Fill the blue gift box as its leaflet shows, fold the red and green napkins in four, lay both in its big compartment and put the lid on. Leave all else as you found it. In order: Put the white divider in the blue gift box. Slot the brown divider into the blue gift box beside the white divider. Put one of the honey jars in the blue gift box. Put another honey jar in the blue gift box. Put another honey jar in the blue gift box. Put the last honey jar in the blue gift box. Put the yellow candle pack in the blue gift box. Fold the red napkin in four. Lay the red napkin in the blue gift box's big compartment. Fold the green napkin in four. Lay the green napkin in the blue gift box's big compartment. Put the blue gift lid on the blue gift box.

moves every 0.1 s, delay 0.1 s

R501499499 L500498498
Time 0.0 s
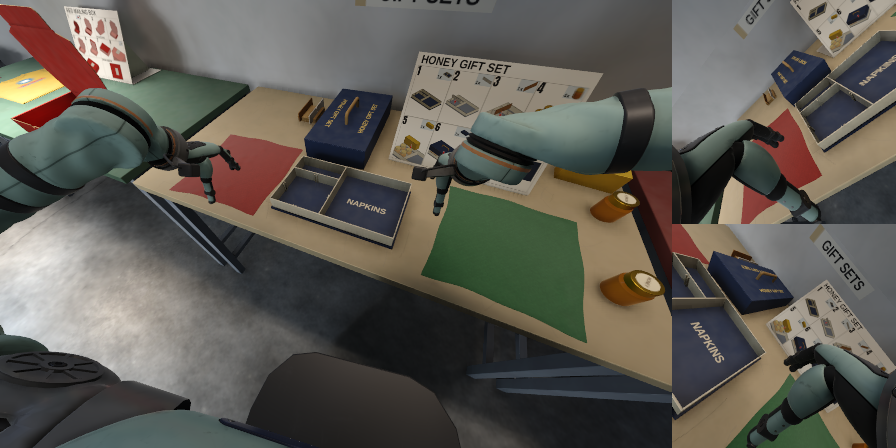C555 R547586330500600500522500598081t513490603i518589604m503590605e602514271 L437581337500600500478500402081t513510603i518411604m503410605e372552272

R500499498
R498500496499501502500
R495502494497501506500
R491505490494502509500
R487507486491503513500 L501498499
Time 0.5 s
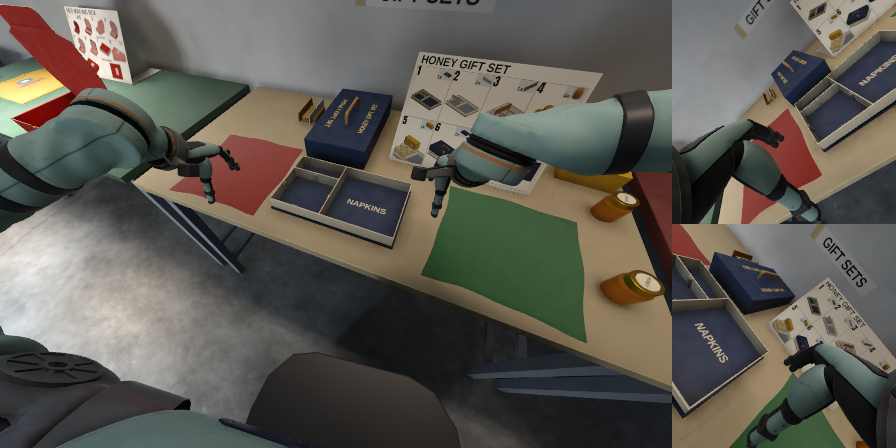C555 R546586329496600497523503597081t513490603i518589604m503590605e603515271 L437581337500600500478500402081t513510603i518411604m503410605e372552272

R483507483489504517500
R479505480488505520500e508514499
R475502478485506523500e510515498
R472498476483508527500e512520497
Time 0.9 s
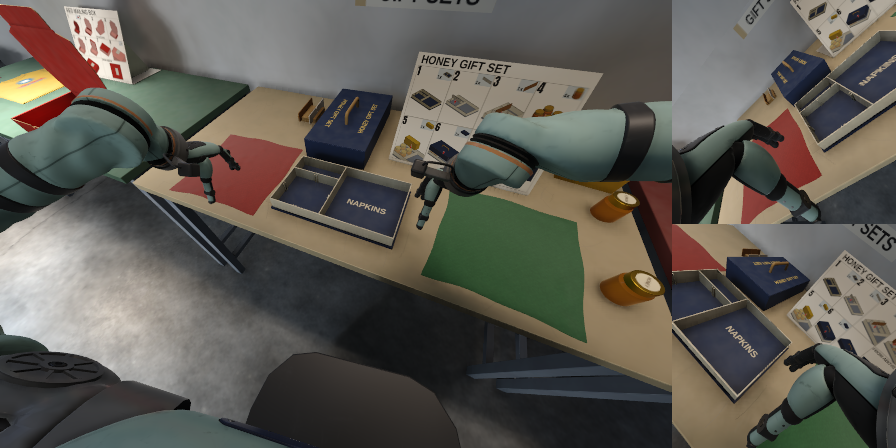C555 R537590322472595483526524594081t513490603i518589604m503590605e606520271 L437581337500600500478500402081t513510603i518411604m503410605e372552272

R470492476481510530500e513523496
R470485477479512533500e514524494
R471476480478514536500e516526491
R475467484476516538500e516527489
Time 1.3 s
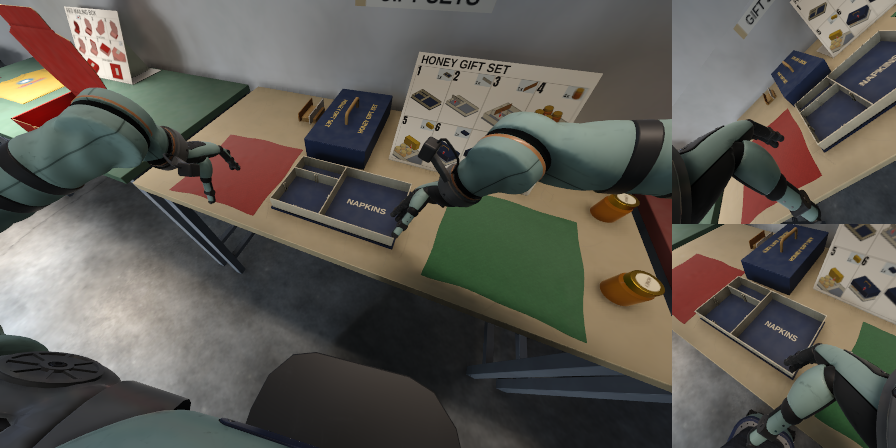C555 R523586311432566467520559578081t513490603i518589604m503590605e611529269 L437581337500600500478500402081t513510603i518411604m503410605e372552272

R481458490474518540500e515526487
R489453498472521541500e515529485
R500449506470523542500e517530481
R513447514469524542500e515529479
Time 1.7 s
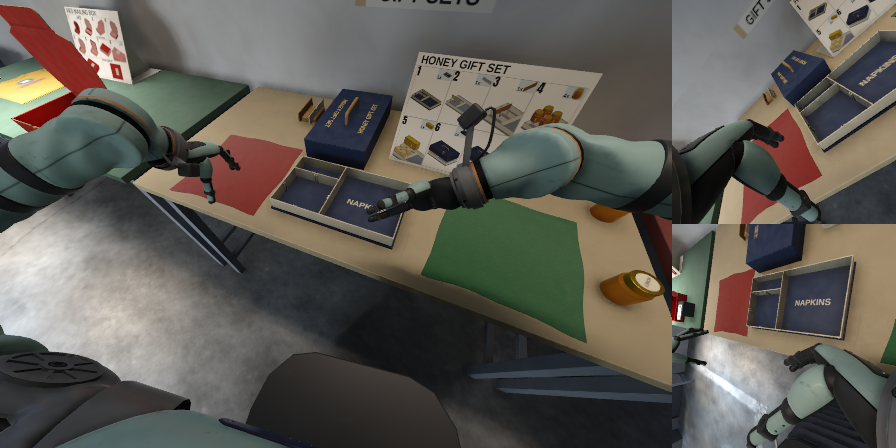C555 R513567308403504477493588546081t513490603i518589604m503590605e618540263 L437581337500600500478500402081t513510603i518411604m503410605e372552272

R527449522468525542500e515528476
R540454527468526541500e515525473
R551464528468527539500e514521471
R560474528468528536500e513517468
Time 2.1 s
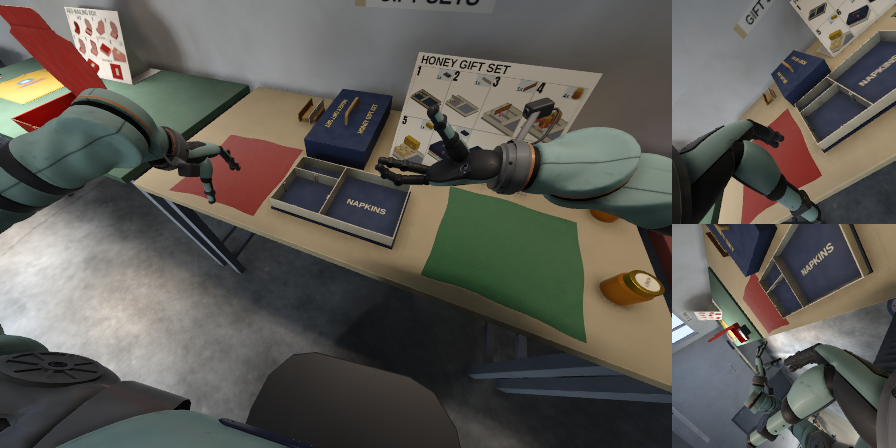C555 R527542320425443533443582512081t513490603i518589604m503590605e626551249 L437581337500600500478500402081t513510603i518411604m503410605e372552272

R566486525468528533500e512513466
R568498519468528530500
R566510511467528527500e509504466
R562520504466526525500e507502468 L500499499
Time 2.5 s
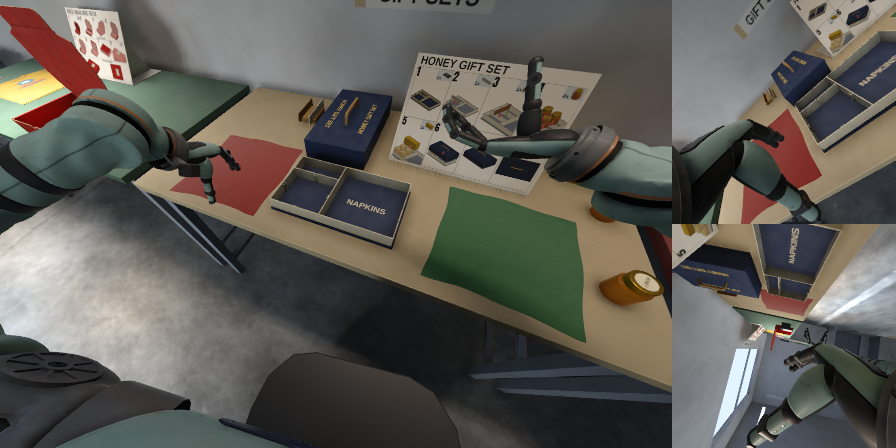C555 R553538332471445578417555508081t513490603i518589604m503590605e630553238 L437581337500600500478500402081t513510603i518411604m503410605e372552272

R555530495463524524500e506500469
R550535487460524527500e504500472
R544540477456526534500e503504473
R539541468456529540500e501509475
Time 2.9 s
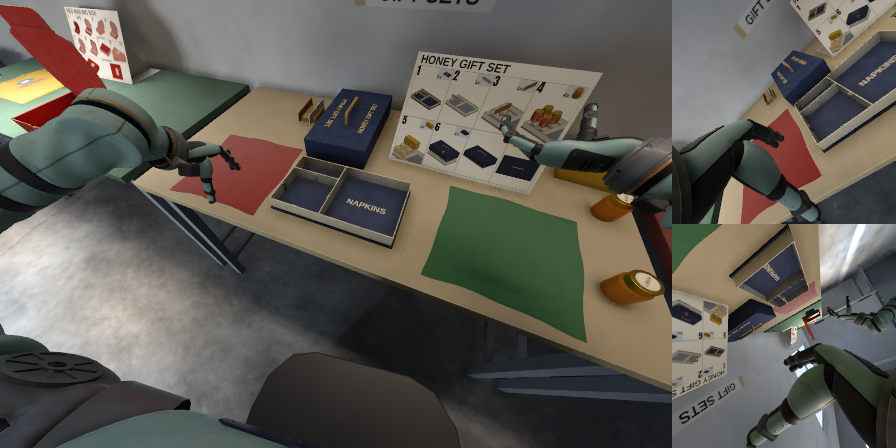C555 R579551331518495598406528518081t513490603i518589604m503590605e633552223 L437581337500600500478500402081t513510603i518411604m503410605e372552272

R532535464461530540500e499513480
R526527465467530537500e499515483
R523521466473531534500e498515484
R521516466477530530500e497514484
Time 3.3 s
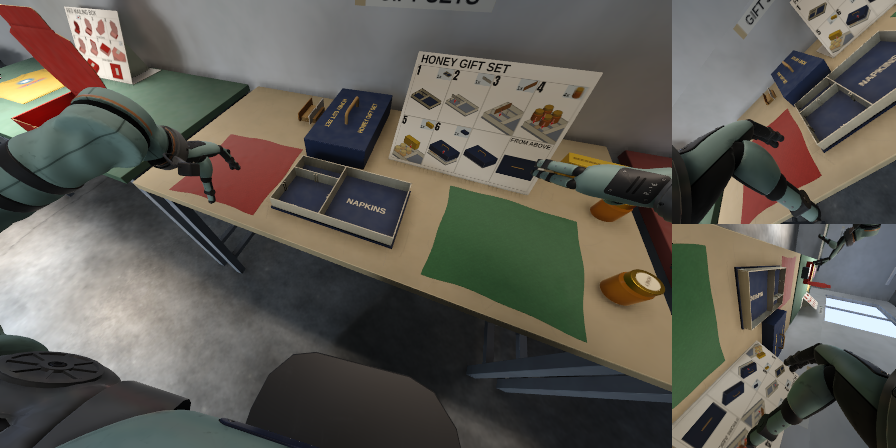C555 R594569316536565567415493553081t513490603i518589604m503590605e633557213 L437581337500600500478500402081t513510603i518411604m503410605e372552272

R519512466480529527500e497511484
R517509468482527523500e497509486
R515507470484525520500e497507487
R513505472487524517500e497505486
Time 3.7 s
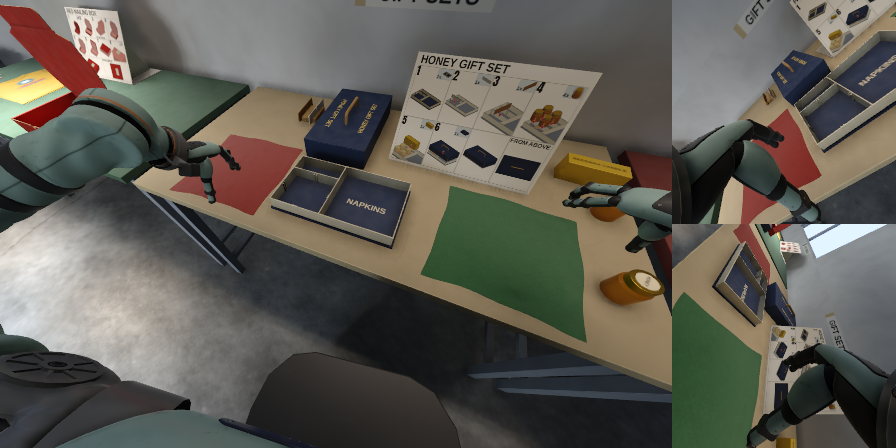C555 R602577301523593529451486586081t513490603i518589604m503590605e631563206 L437581338500600500478500402081t513510603i518411604m503410605e372552272

R512504475489521514500e497504488
R510502478490518511500e498502490
R508501482492515509500e499501490
R506501486494512506500e499501493
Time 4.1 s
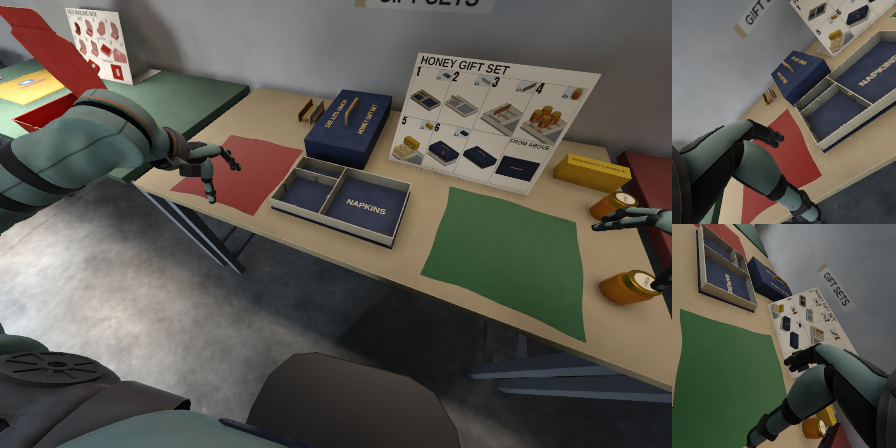C555 R607580290507600507482494598081t513490603i518589604m503590605e630566200 L437581338500600500478500402081t513510603i518411604m503410605e372552273

R505500490496508504500e499500495
R503499493498505502500e499499498
R501498496499502501500
hold
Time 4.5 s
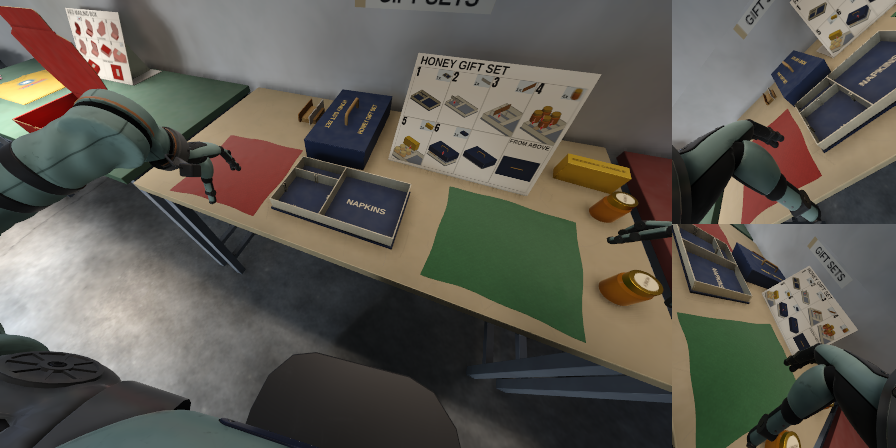C555 R609580285500600500496500600081t513490603i518589604m503590605e629566197 L437581338500600500478500402081t513510603i518411604m503410605e372552273

hold
hold
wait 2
R499497498
hold
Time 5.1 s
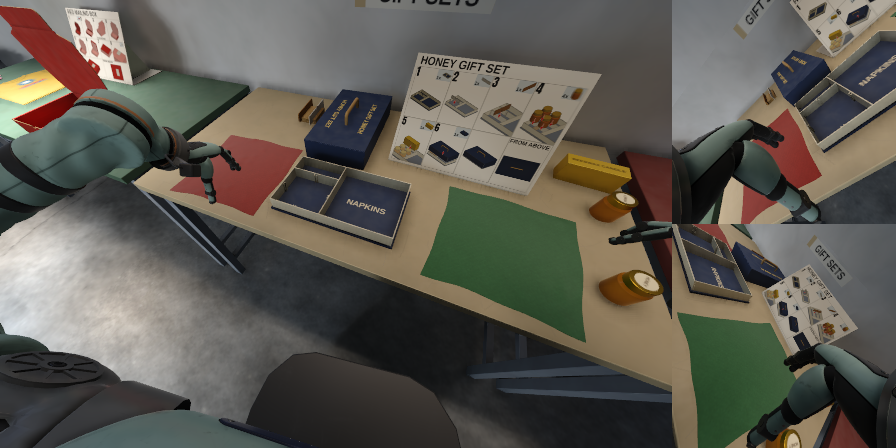C555 R609580285500600500496500600081t513490603i518589604m503590605e629566197 L437581338500600500478500402081t513510603i518411604m503410605e372552273

hold
R509498503501497497500t500501501i500499501m500498500
R519498508501493494500t500507501i500493501m500493500
R527497512502490492500t500511501i500488501m500488500
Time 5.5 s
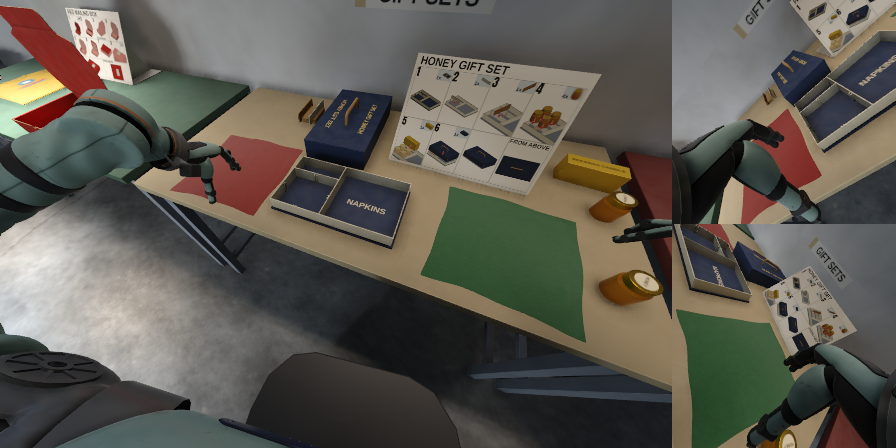C555 R612580286503600501493500600081t513491604i518588605m503589605e630566198 L437581338500600500478500402081t513510603i518411604m503410605e372552273

R534497515502488490500t500514501i500490500m500488500
R537499517502487488500t500513500i500494499m500488500e501509518
R535502516503487488500t500512500i500493499m500488500
R527514512503490491500t500512500i500490500m500488500
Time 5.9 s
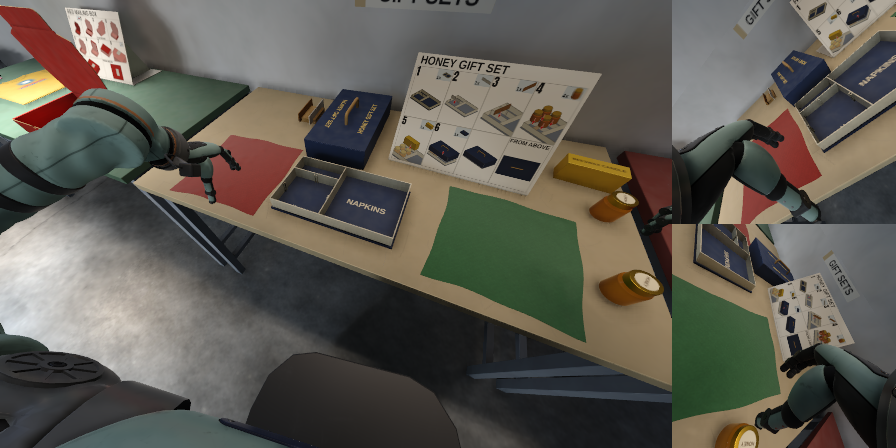C555 R627579293517598505474499597056t513506605i518575606m503574605e630568203 L437581338500600500478500402081t513510603i518411604m503410605e372552273

R519526507502493494500t500512500i500489500m500488500
R509527503501496496500t500504500i500489500m500495500
R502522500500499498500t500503500i500495500m500495500
R500512499t500499500i500499500m500499500
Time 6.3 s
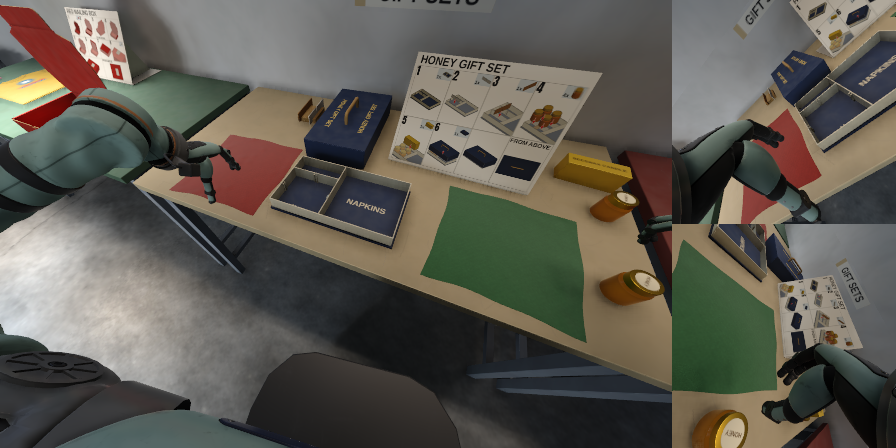C555 R634590296524597509465500594034t513516605i518563606m504562605e627577206 L437581337500600500478500402081t513510603i518411604m503410605e372552272

Rt500508499i500496499m500496499
R499499499t500501500i500498500m500499500
Rt500506499i500495499m500498499
Rt500499500i500500501m500500501
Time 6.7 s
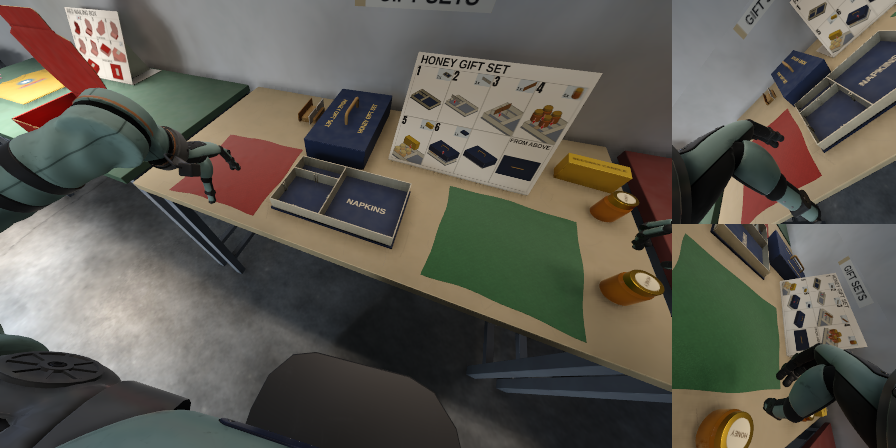C555 R634592296524597509465500594027t513520604i518560605m504560605e626579206 L437581338500600500478500402081t513510603i518411604m503410605e372552272

Ri500501500 B503502505
Ri500501500 B510505515
B517509526
Rm500500499 B523513536
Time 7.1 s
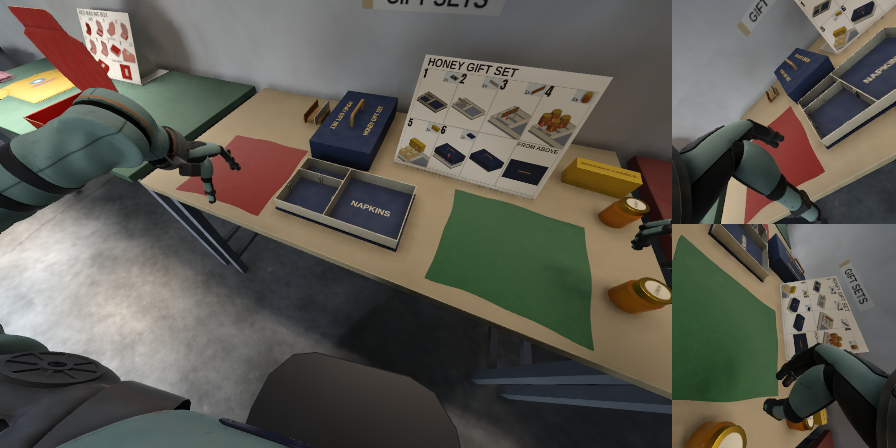C554 R634592297524597509465499594027t513519604i518559605m504560606e626580205 L437581338500600500478500402081t513510603i518411604m503410605e372552275

B528517545
B534521553
B538524561
B542526567
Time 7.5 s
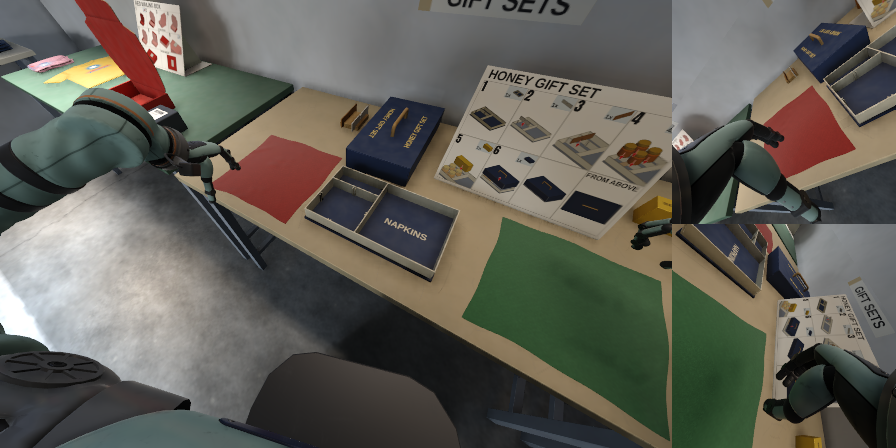C555 R634592297524597509466500594027t513519604i518559605m504559605e626579201 L437581338500600500478500402081t513510603i518411604m503410605e373552274

B545528572
B547530576
B547531578
B548531578
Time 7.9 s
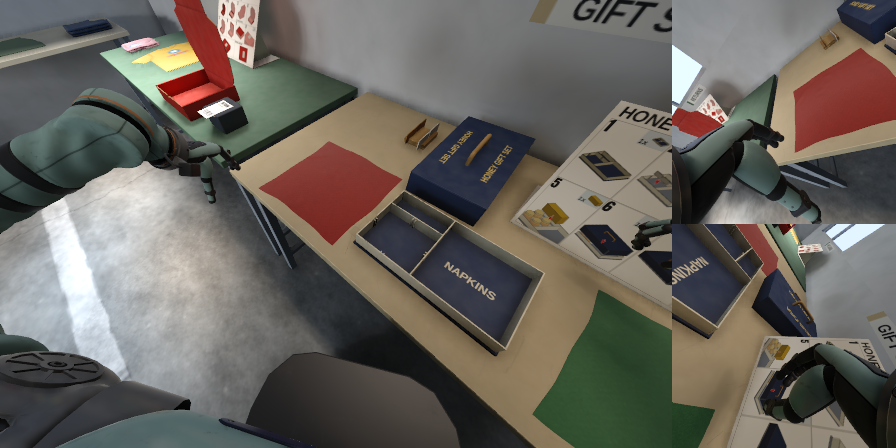C555 R634592296524597509466500594028t513519604i518559605m504559605e626579199 L437581338500600500478500402081t513510603i518411604m503410605e374552273

B548531577
B546530575
B544528571
B540525565
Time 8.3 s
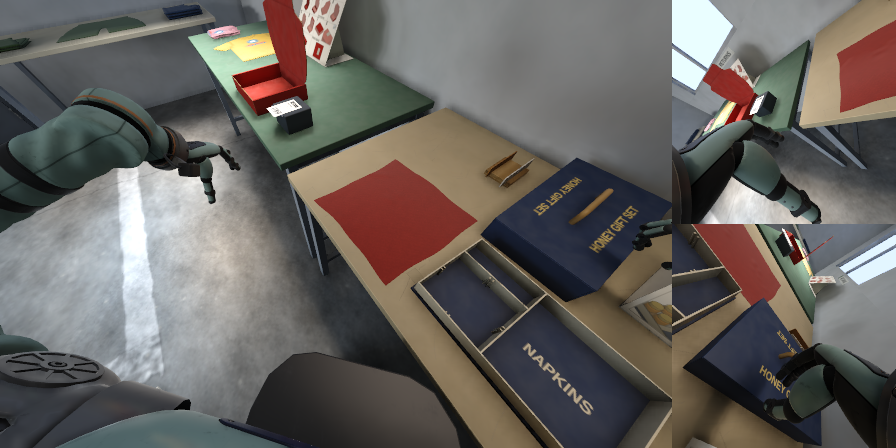C555 R634592296524597509466500594028t513519604i518559605m504559605e627579199 L437581337500600500478500402081t513510603i518411604m503410605e374552272

B536522559
B532519551
B527516542
B521513533
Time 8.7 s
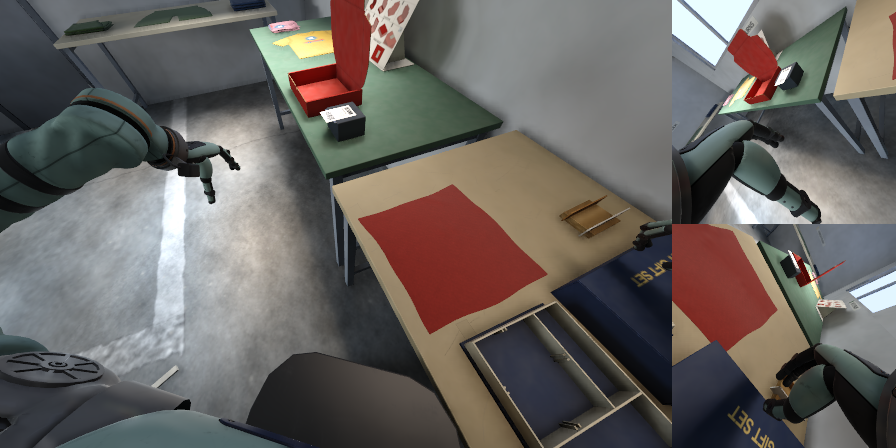C555 R634592296524597509466500594028t513519604i518559605m504559605e627579205 L437581337500600500478500402081t513510603i518411604m503410605e372552271

B514508522
B507504512
hold
hold
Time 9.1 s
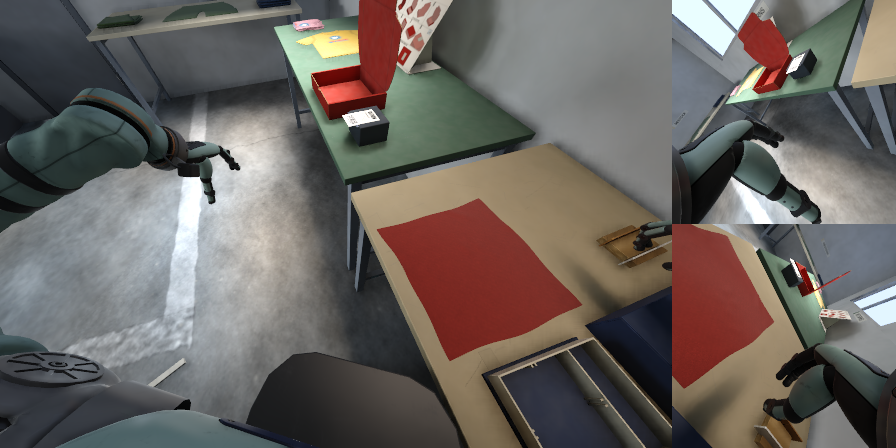C555 R634592296524597509466500594028t513519604i518559605m504559605e627579204 L437581337500600500478500402081t513510603i518411604m503410605e372552271

hold
hold
hold
hold
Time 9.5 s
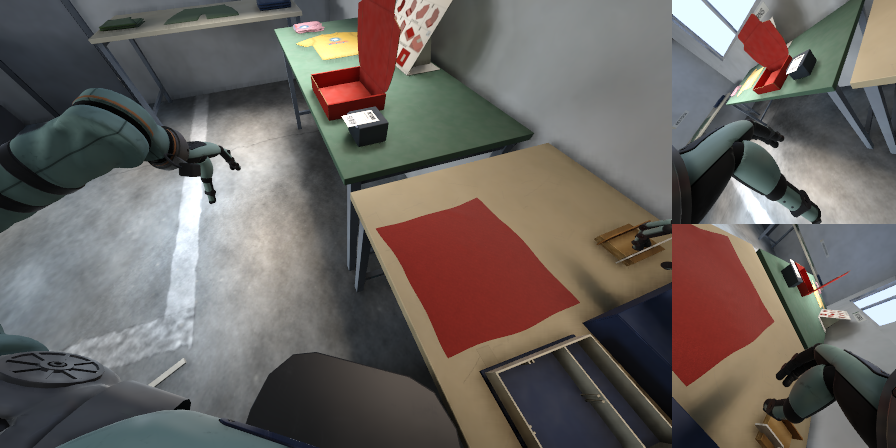C555 R634592296524597509465500594028t513519604i518559605m504559605e626579206 L437581338500600500478500402081t513510603i518411604m503410605e372552273

hold
hold
R510498504
R522498512
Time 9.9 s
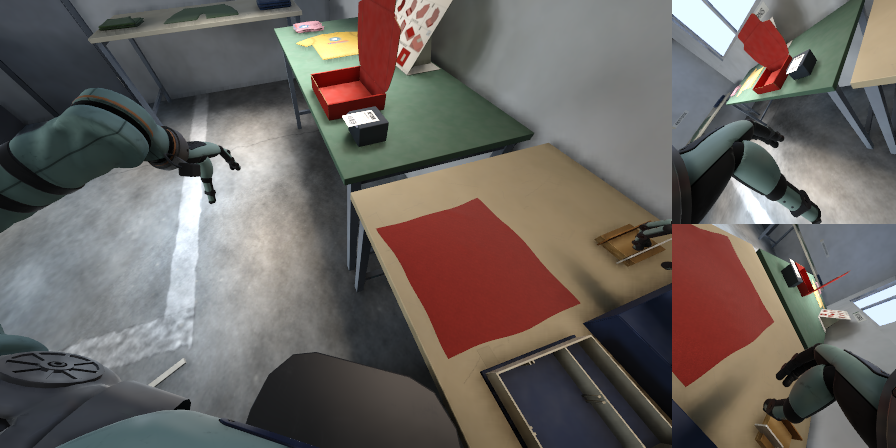C555 R635592297524597509465500594028t513519604i518559605m504559605e626579206 L437581338500600500478500402081t513510603i518411604m503410605e372552273

R533498518
R540497522
R543496523
R544496523501499499500e500492541
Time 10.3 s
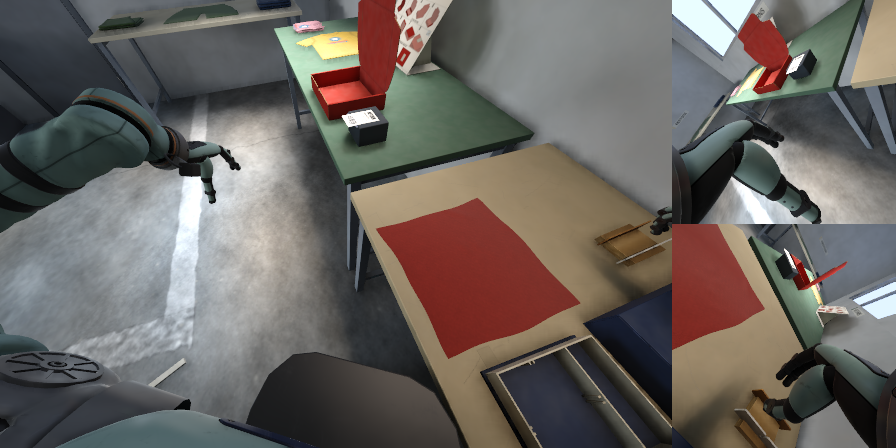C555 R650592305523597509465500594028t513519604i518559605m504559605e628577215 L437581338500600500478500402081t513510603i518411604m503410605e372552272

R545496523e497490546
R543499523
R537508520
R529519516
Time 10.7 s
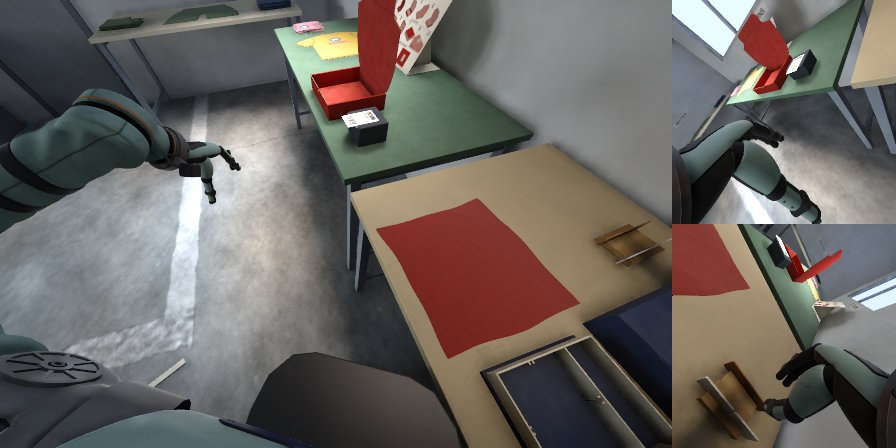C555 R669592316523597510464499593028t513519604i518559605m504559605e627571234 L437581338500600500478500402081t513510603i518411604m503410605e372552272

R516528509500500498500
R506533503
R501529499
R500522498
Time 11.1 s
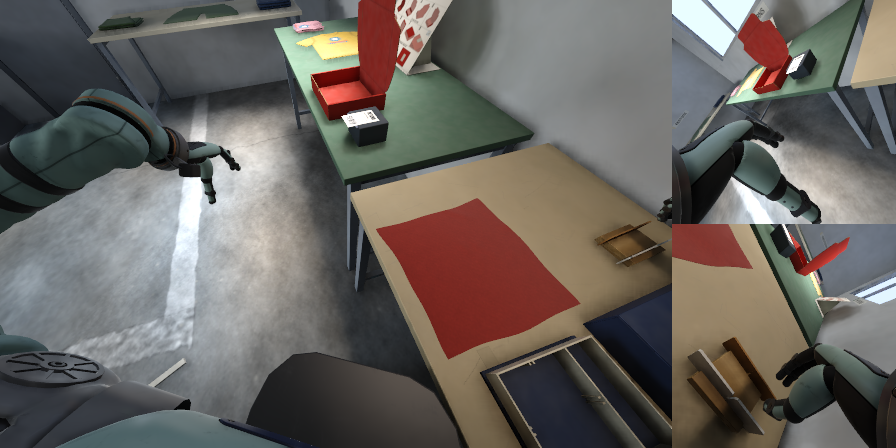C555 R676605319524597509464500593028t513519604i518559605m504559605e624570245 L437581337500600500478500402081t513510603i518411604m503410605e372552272

R499512499
hold
hold
hold
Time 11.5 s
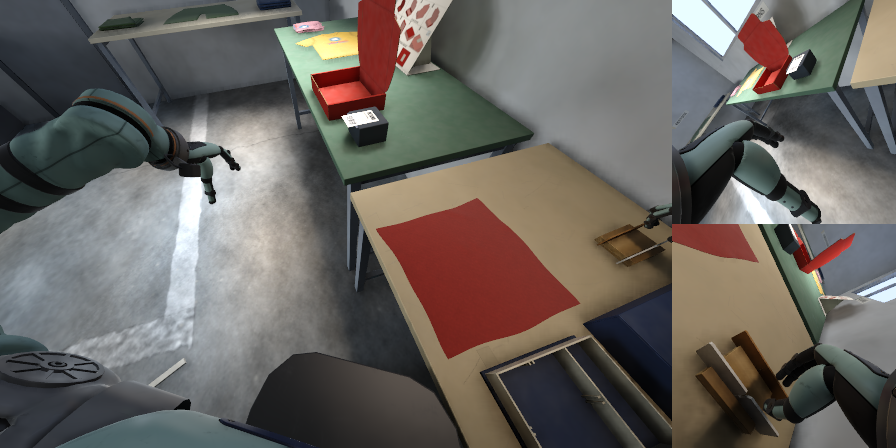C555 R676610319524597509464500593028t513519604i518559605m504559605e623572245 L437581337500600500478500402081t513510603i518411604m503410605e372552272

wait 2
R503498492500501500500
R506498486500502500500
R505499489
hold
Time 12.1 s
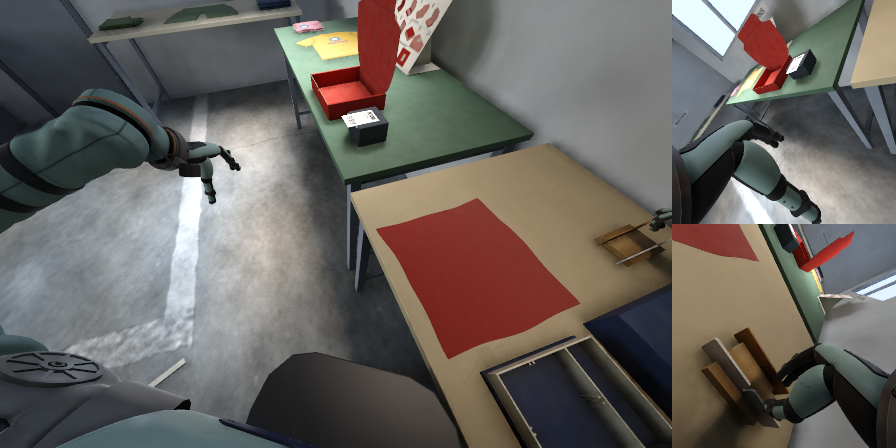C555 R677610316525597509466500594028t513519604i518559605m504559605e624573242 L437581337500600500478500402081t513510603i518411604m503410605e372552272

R499498499
hold
hold
hold
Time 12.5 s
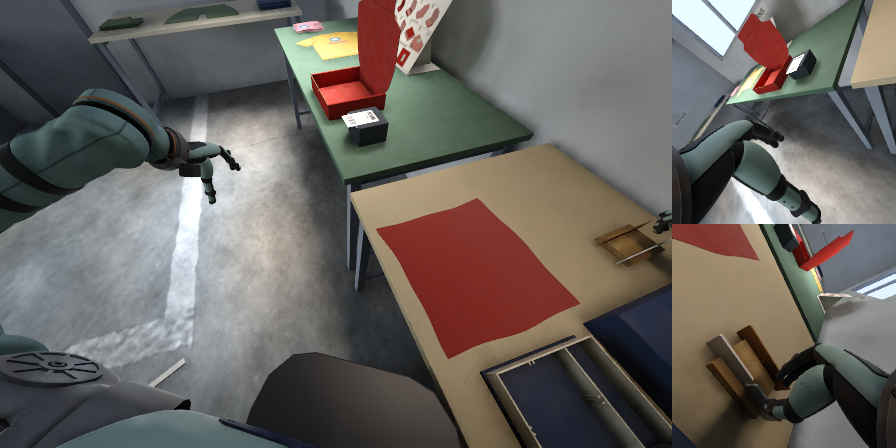C555 R678610316525597509466500594028t513519604i518559605m504559605e624573242 L437581337500600500478500402081t513510603i518411604m503410605e372552272

R499508499t500502500i500498500m500498500
R499517499500501500500t500505500i500496500m500496500
R499519499i500496500
R499516499t500504500i500496500m500496500
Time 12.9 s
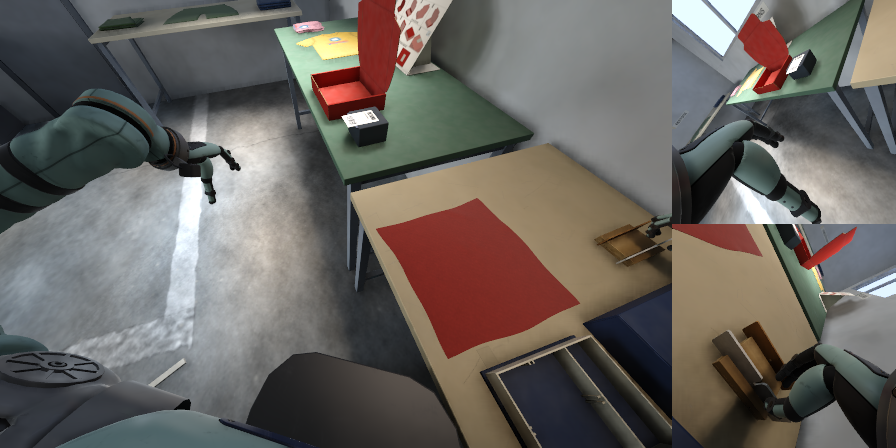C555 R678615316524597508466500594022t513522604i518557605m504557605e623574243 L437581337500600500478500402081t513510603i518411604m503410605e372552272

R499509499t500504500i500496500m500496500
Ri500496500m500496500
Rt500504500i500495500m500496500
Rt500504500i500495500m500496500
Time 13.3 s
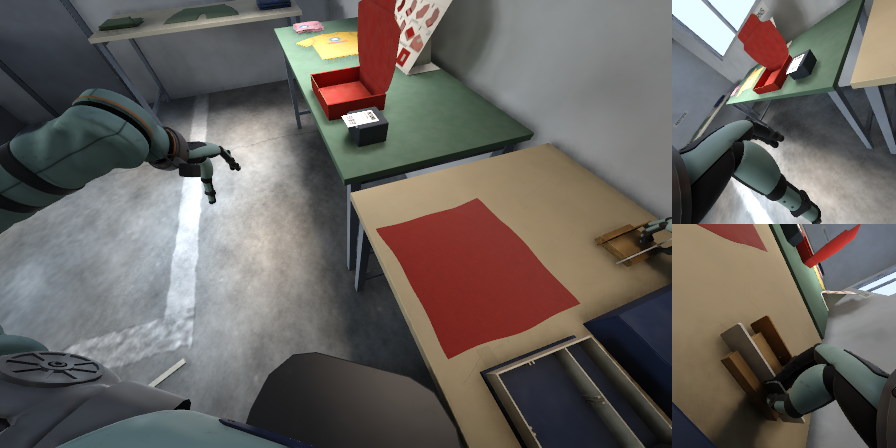C555 R678619316525597509466500594012t513527604i518551605m504552605e623575243 L437581337500600500478500402081t513510603i518411604m503410605e372552272

Rt500504500i500495500m500496500
Rt500504500i500495500m500496500
Rt500504500i500495500m500496500
Rt500504500i500495500m500496500
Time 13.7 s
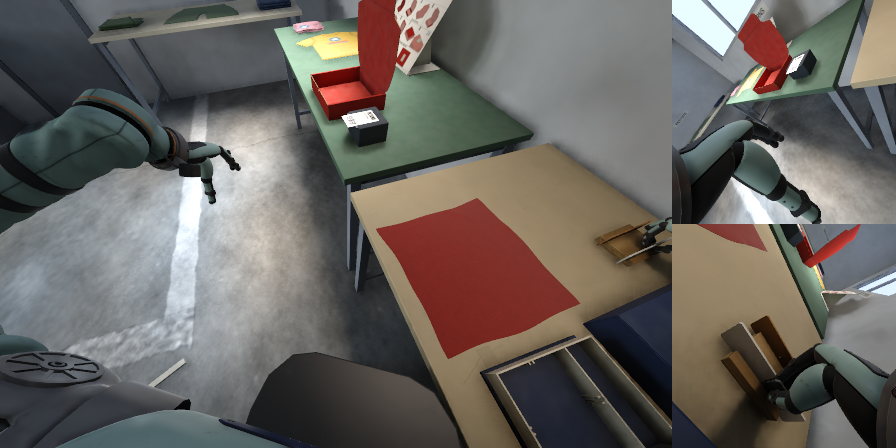C555 R678619316525597509467500594004t513530604i518546605m504548605e623575243 L437581337500600500478500402081t513510603i518411604m503410605e372552272

Rt499504500i500496500m500496500
Rt500501500i500498499m499500500
Rt501511495i499492496m500498498
Rt503522490i499486493m500495497
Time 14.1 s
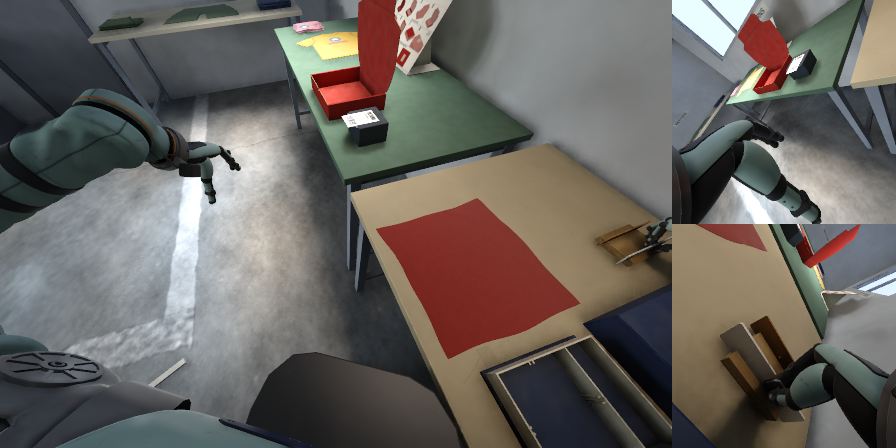C555 R678619316525597509467500594001t513531605i518543606m503545605e623575244 L437581337500600500478500402081t513510603i518411604m503410605e372552272

Rt504529485i498483491m501492496
Rt504528486m501493497
Rt505529485i501483491
Rt504528486m500492496
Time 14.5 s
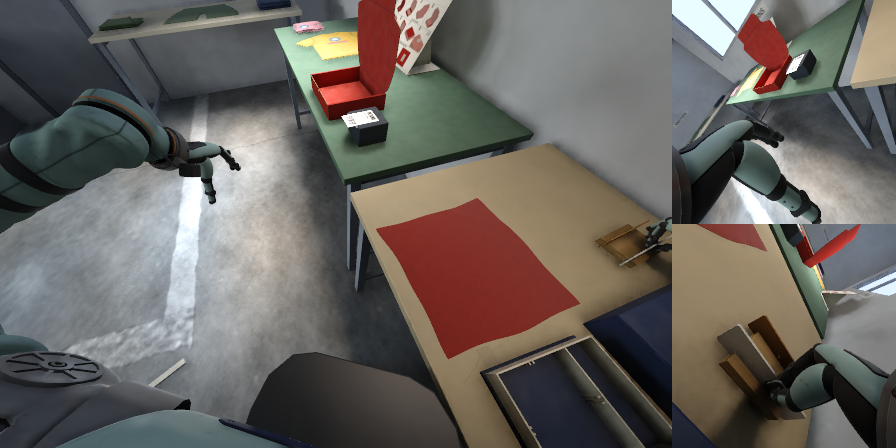C555 R678619316525597509467500594000t512533604i518542605m504544604e623575243 L437581337500600500478500402081t513510603i518411604m503410605e372552272

R498498499i498482491
hold
hold
hold
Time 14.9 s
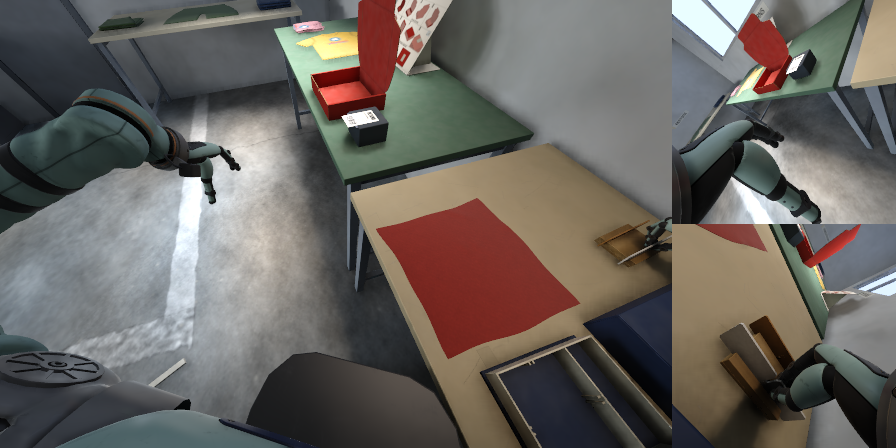C555 R678619316525597509466500594000t512534604i517543606m503544605e623576243 L437581337500600500478500402081t513510603i518411604m503410605e372552272

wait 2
R499484499
R497471499
R485465500501499500500
R471466501
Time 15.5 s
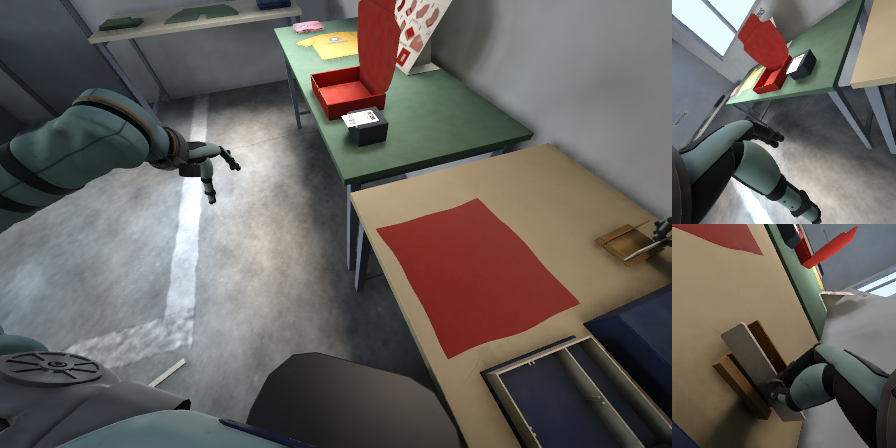C555 R677613316525597508467500594000t512534604i517543606m503544605e623575242 L437581337500600500478500402081t513510603i518411604m503410605e372552272

R458478502500498501500
R448492504
R444498504500498501500t505526486i498481490
R444499504500497501500
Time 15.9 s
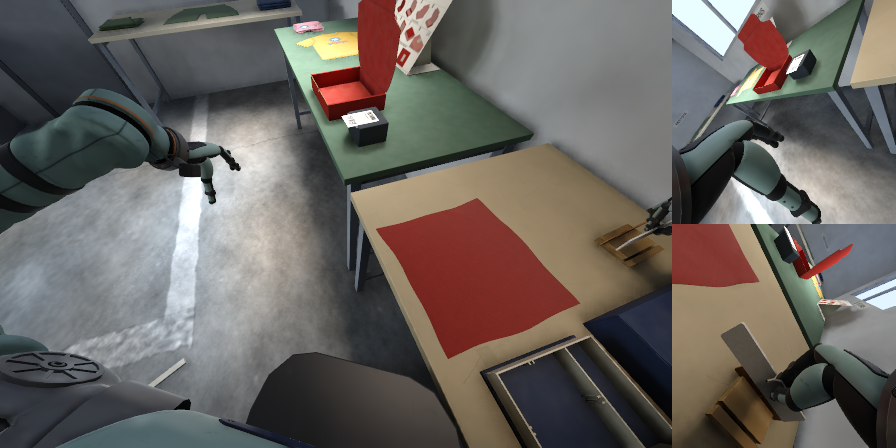C555 R661604317525596509465500594000t512534604i517543606m503544605e625580232 L437581338500600500478500402081t513510603i518411604m503410605e372552272

R444499504
R444499504500498501500
R443499504500497501500
R444499504e494510504
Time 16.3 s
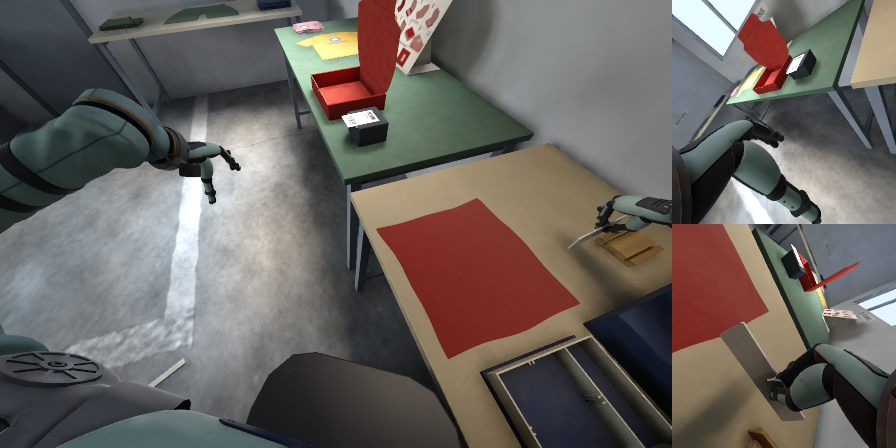C555 R636604319525596510462500593000t513534604i518543605m503544605e623584227 L437581338500600500478500402081t513510603i518411604m503410605e372552272

R445499504500498501500e493510508
R444499504500497501500e493508511
R445498504e493507514
R444498504500498501500e491507518
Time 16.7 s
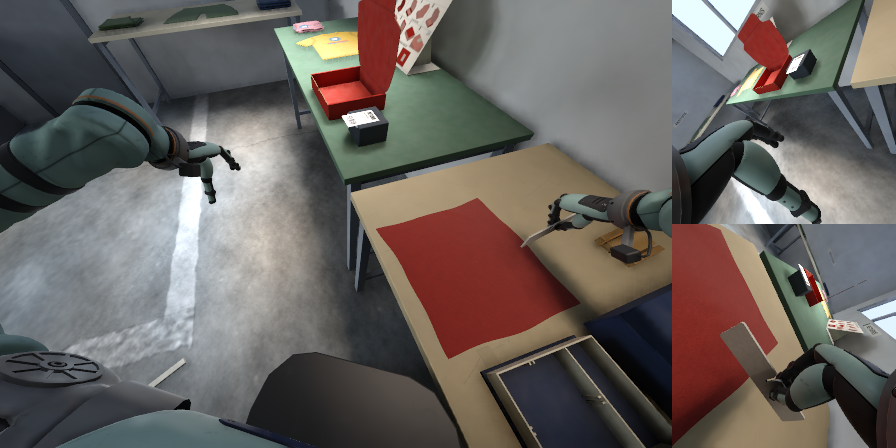C555 R609604322524596511459500591000t513534604i518543605m503544605e620588231 L437581337500600500478500402081t513510603i518411604m503410605e372552272

R445498504500497501500e489507521
R445498504e487507524
R445499504500498501500e485508526
R445499504500498500500t504526487m501491495e482507528
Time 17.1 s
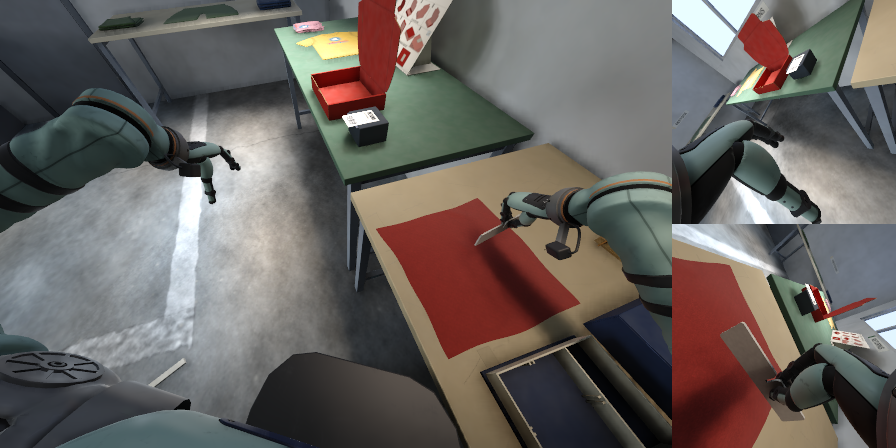C555 R588604324524597511456500590000t513534604i518543605m503544605e617591238 L437581337500600500478500402081t513510603i518411604m503410605e372552272

R446498504500497500500e479507529
R446497504e476507530
R446498503500498501500
R446498503500498501500
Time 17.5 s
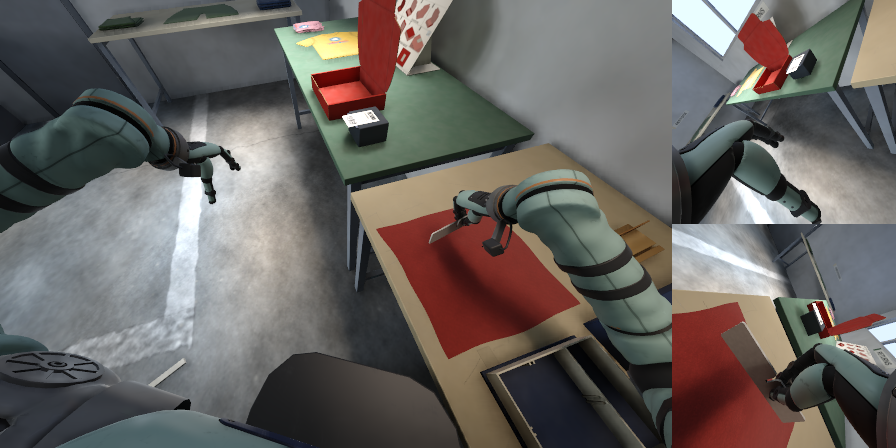C555 R564604326523596512454500589000t513533604i518542605m502544604e608593251 L437581337500600500478500402081t513510603i518411604m503410605e372552272

R446498504500497501500
R446498504
R446498503501498500500e461504526
R446498503501498500500
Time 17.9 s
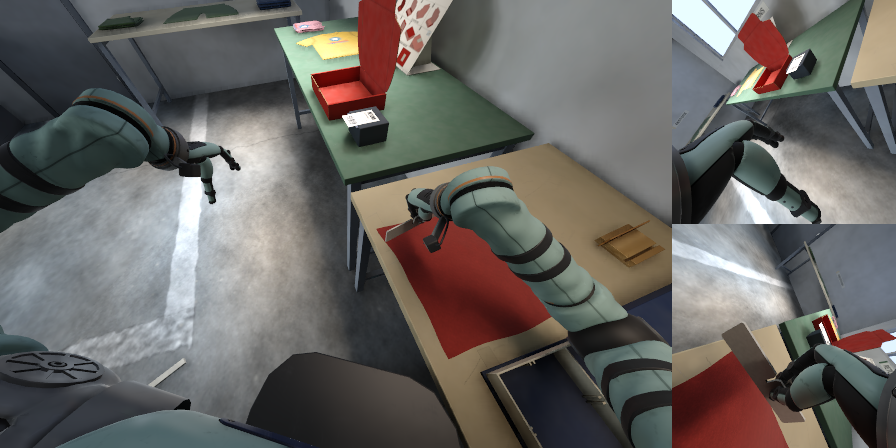C555 R539604328523597512451500587000t513533604i518542605m502543604e594594264 L437581337500600500478500402081t513510603i518411604m503410605e372552272

R448498503500498501500
R451498503500498501500
R460498502500498501500
R471498501
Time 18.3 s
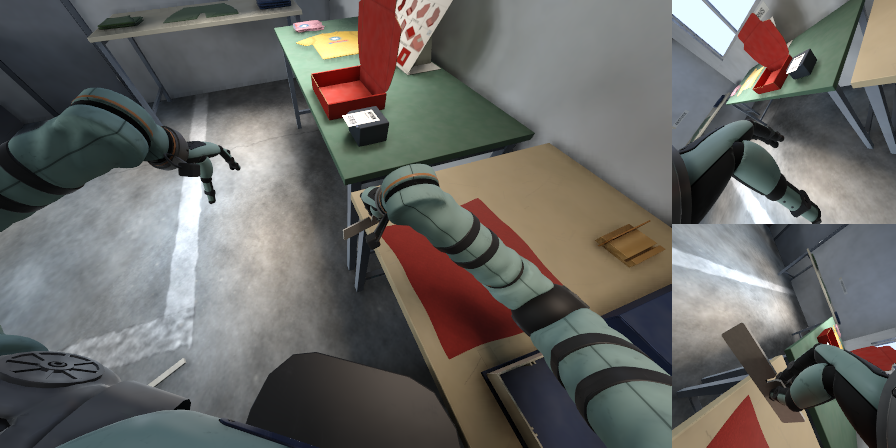C555 R516603330523597513449501586000t513533604i518542605m502543604e577594274 L437581337500600500478500402081t513510603i518411604m503410605e372552272

R485499500501499501500
hold
hold
hold
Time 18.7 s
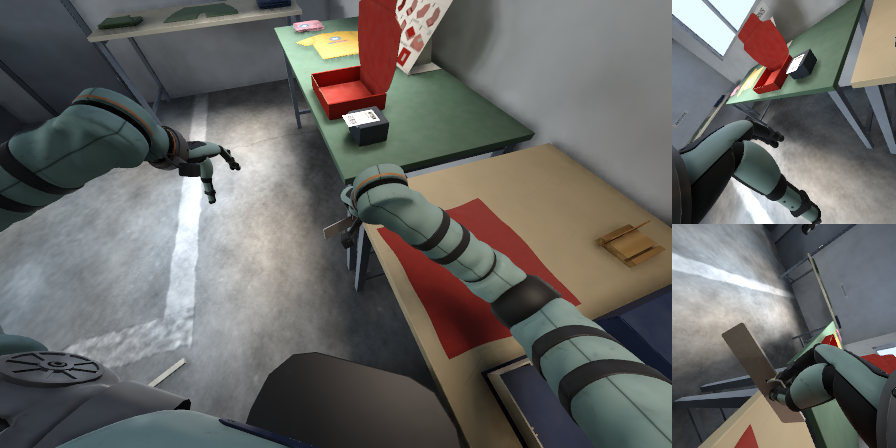C555 R508603330522597514447500585000t513533604i518542605m502543604e571593276 L437581337500600500478500402081t513510603i518411604m503410605e372552272

hold
R500498499
B500500499
B500502495
B501504489
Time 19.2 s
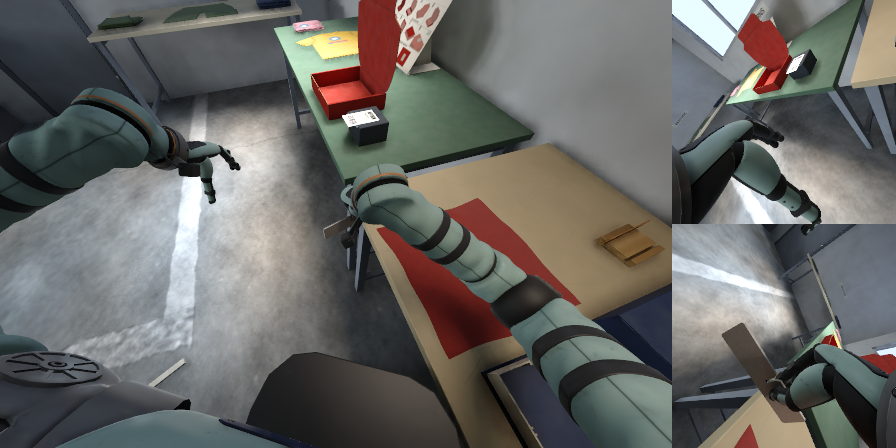C555 R508603330522597514447500585000t513533604i518542605m502543604e571593276 L437581337500600500478500402081t513510603i518411604m503410605e372552272

Rm503491495 B501506483
B501507477
B502509471
Rm498492495 B502511466
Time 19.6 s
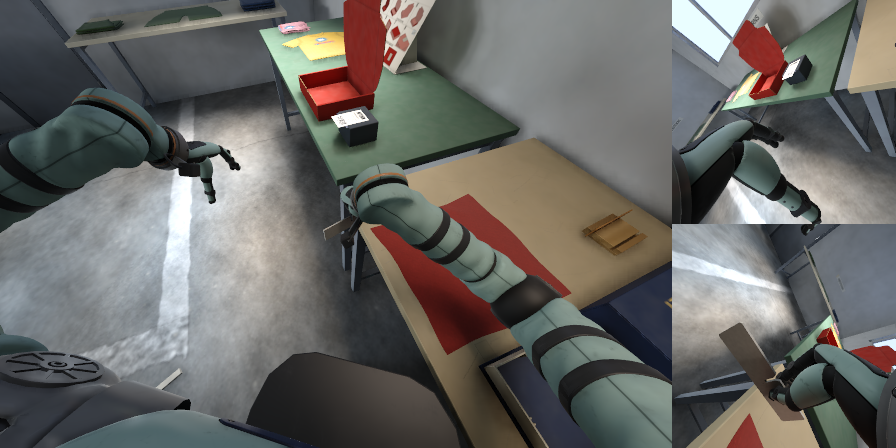C555 R508603331522597514447500585000t514533604i518542605m507544604e571593277 L437581337500600500478500402081t513510603i518411604m503410605e372552270

B502513461
B503514456
B503516451
B503517446
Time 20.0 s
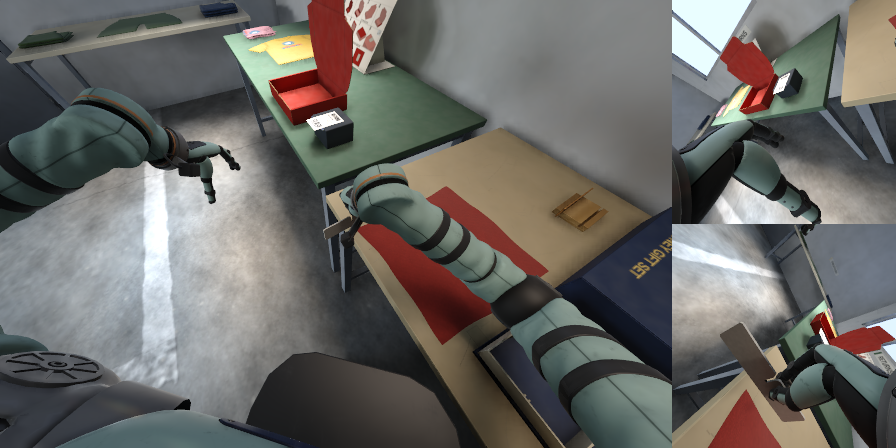C555 R508603331522597514447499585000t513533604i518542605m504544604e570593277 L437581337500600500478500402081t513510603i518411604m503410605e372552270

B504519441
B505520437
B505521434
B505522430
